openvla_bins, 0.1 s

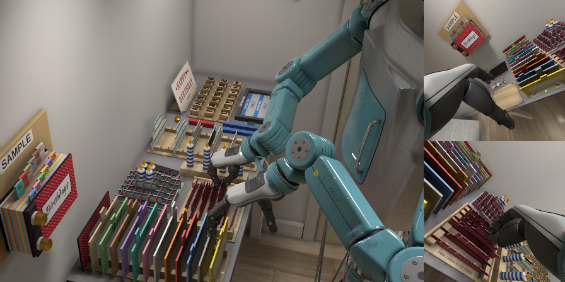R 27 112 1430, -9 71 70, -96 -26 14, 0, tips 15 42 124, 24 53 126, 7 54 125. L 62 169 1068, -3 82 57, 100 2 2, 96, tips 15 12 123, 21 -106 124, 4 -106 125. Base. Camera 1016, 3 -82 -57

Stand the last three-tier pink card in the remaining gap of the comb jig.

128 130 129 128 128 128 0 128 128 128 128 128 128 128 128 128 128 128 128 128 128 128 255 128 128 128 128 128 128 128 128 128 128 128 128
